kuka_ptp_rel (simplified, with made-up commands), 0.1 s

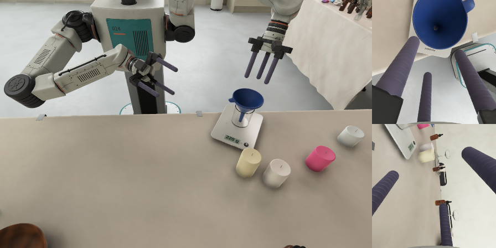R joints 68 28 99 142 -18 74 109, 435 166 164, 62 77 -14, -31 41 86, 116. L joints 159 -7 -61 116 74 -83 -61, 434 503 196, 33 -23 -91, -10 -97 20, 69. Torso joints 531. Camera 1041 182 603, -68 7 -73, 6 100 3

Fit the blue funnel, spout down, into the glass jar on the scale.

R: PTP_REL {A1 -0.17, A2 0.04, A3 -0.12, A4 -0.03, A5 -0.21, A6 -0.11, A7 0.05}
L: PTP_REL {A1 0.79, A2 -0.26, A3 -0.28, A4 -0.72, A5 -0.54, A6 -1.13, A7 1.38}
L: GRIP(108.7)
SET_torso({t1 1.3})
